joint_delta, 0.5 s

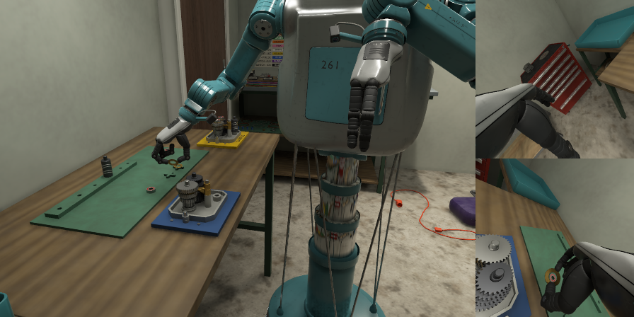R joints -33 35 16 132 5 -78 61, 280 -446 107, 0 -1 -100, 68 -74 1, 14, tips 17 25 107, 18 66 107, 7 44 65. L joints 63 18 -54 115 31 -111 63, 468 66 316, 0 0 -100, -100 0 0, 96, tips 15 12 123, 21 -106 124, 4 -106 125. Torso joints 420. Base. Camera 1014 95 471, -85 -38 -37, -40 91 -2

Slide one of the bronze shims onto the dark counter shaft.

R651428299525336322571496t500502498i500496500m500500500 L501499501500501499500500 B500500500
